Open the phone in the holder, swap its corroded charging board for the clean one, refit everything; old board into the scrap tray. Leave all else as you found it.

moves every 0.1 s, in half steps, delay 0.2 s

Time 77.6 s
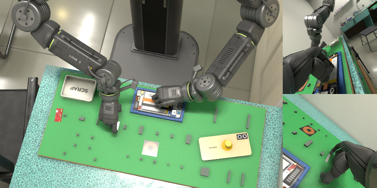C571 R472859350512599497481499402043t512500601i513575602m505537562r492534556l482533550e411795417 L506857370462592507592538509000t517463567i515460604m505464563r492466555l481467550e587812425

Li499495501
Li499495501
Li499495501
Li499494501
R499496503t500504495i500495493 Li499494501
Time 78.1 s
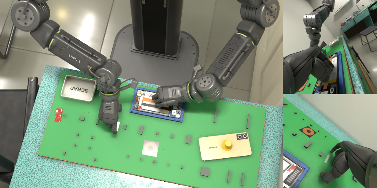C571 R472858350512599497481499402045t512500601i513578602m505537562r492534556l482533550e411795417 L506857370462592507592538509000t517463567i514460605m505464563r492466555l481467550e587812425

R499486503t500511489i500489489 Li499493501
R505478509t500512490i500489490
R518472519t501510494i501491495 Li499492501
R540476538t500504498i500498499
R560484559499500498500i500499500
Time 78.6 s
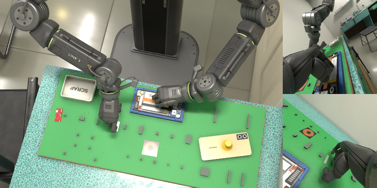C571 R473855351513599497481499402027t513512591i513566591m505537562r492534556l482533550e410794417 L506857370462592507592538509000t517463567i514459605m505464563r492466555l481467550e587812425

R573494571t500503499i500497499m500500499r500500499 Li498492501
R572500571499502498500t500501500i500498500m500500501r499500500e536528506 Li498491501
R561504560i500498500m500499500e535522502
R544512543t501503499i501496499m500500499r500500499l500500499
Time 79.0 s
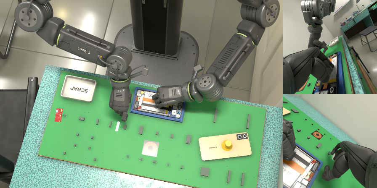C571 R483853360513599496481499402023t513515590i513564591m505537562r492534555l482533550e413797418 L507857370462592507592538509000t517463567i514459605m505464563r492466555l481467550e587812425

R527516526t500499500i500499500m500499500r501500500l501500500 Li498491501
R511512513t500503499i500496499m500500499r500500499
Rt500500501i499502501m500500501r500500501l500500501
R499500503
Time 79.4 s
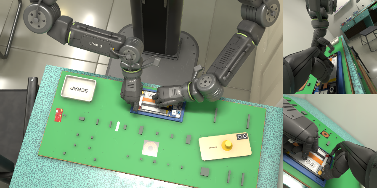C571 R491856367513599496480499402020t513516590i514561591m505536562r492534555l483533550e419801419 L507857370462592507592538509000t517463567i514458605m505464563r492466555l481467550e587812425

hold
Rt500499500i500501500 Li498491501
R498502501 Li498490501
R500510500
R504518499500498500500
R503522501
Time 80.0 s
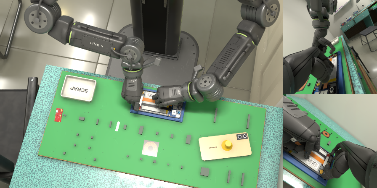C571 R491856367513599496480499402021t513516591i514563592m505536562r492534556l482533550e419801419 L507857370462592507592538509000t517463567i514458605m505464563r492466555l481467550e587812425

R501520502
R499514503
R498506501
hold
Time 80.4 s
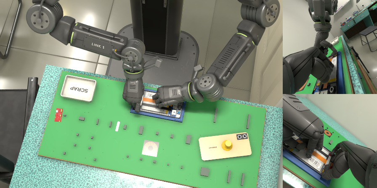C571 R492859367513599496481499402021t513516591i514563591m505536562r492534556l482533550e420802419 L507857370462592507592538509000t517463567i514458605m505464563r492466555l481467550e587812425

hold
Rt501505500i501495500
hold
Ri500495500
Rt500499500i500499500
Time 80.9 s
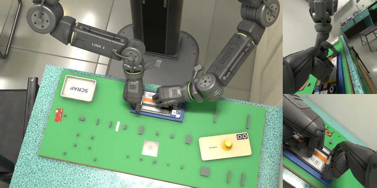C571 R492859367513599496481499402018t514518590i514560592m505536562r492534556l482533550e420802419 L507857370462592507592538509000t517463567i514458605m505464563r492466555l481467550e587812425

Rt500502499i500497498m500500499r500500499l500500499
Rt500503499i501496498m500500497r500500497l500500498 Li498490501
Rt500504499
Rm500500497l501500498
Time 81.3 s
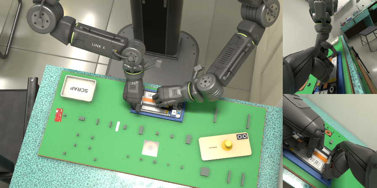C571 R492860367513599496481499402017t514518590i514559591m505537561r492534555l482533549e420802419 L507857370462592507592538509000t517463567i514458605m505464563r492466555l481467550e587812425

Ri500495499m500500498r500500498l501500498
Rt500505499m500500497r500500498
Ri501494499r500500498l500500498
Rt500506498i501493498m500500497r500500498
hold
